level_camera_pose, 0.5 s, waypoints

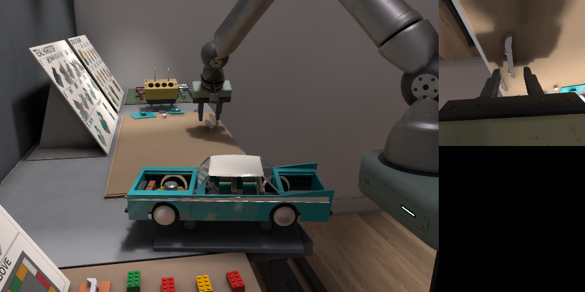R -32 280 1207, -9 86 49, -98 0 -18, 42. Base. Camera 323, 0 30 95, 100 0 0
R492570552491586549402500482042 B500500500

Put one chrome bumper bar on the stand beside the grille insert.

R492573552491586549402500482022
